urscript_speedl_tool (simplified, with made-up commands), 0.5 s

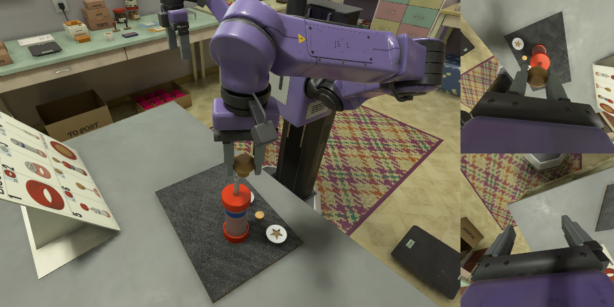R -170 301 857, 0 100 0, 52 0 -85, 94. L 20 316 329, 0 100 0, -100 0 -3, 38. Base. Camera 561, -1 66 75, 100 1 0

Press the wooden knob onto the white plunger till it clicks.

right: speedl(in_tool([0.000, 0.000, 0.000, 0.00, 0.00, 0.00]), a=5)
right: rq_move(0)
left: speedl(in_tool([-0.015, 0.010, 0.013, 0.00, 0.00, 0.00]), a=5)
left: rq_move(253)
set_base([0.000, 0.000, 0.000])
